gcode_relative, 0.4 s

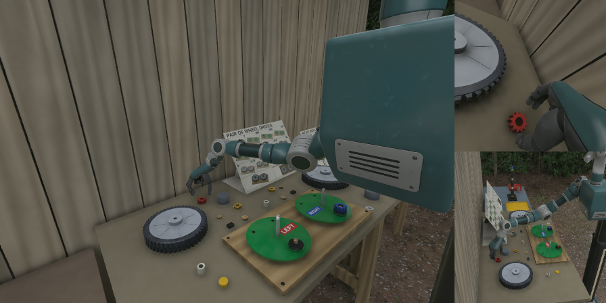R 689 32 50, 0 0 -100, 70 72 0, 53, tips 15 13 125, 23 81 126, 6 81 125, -10 40 66, -22 40 59. Base. Camera -76 431 501, 77 -56 -31, -60 -80 -5

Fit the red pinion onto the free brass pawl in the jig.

G91 G1 X-1.5 Y-0.2 Z-12.0 A0.0 B0.0 C0.0 S44.3
M100 (thumb) -0.1 4.9 0.0
M100 (index) 0.0 -5.2 0.0
M100 (middle) 0.0 -5.0 0.0
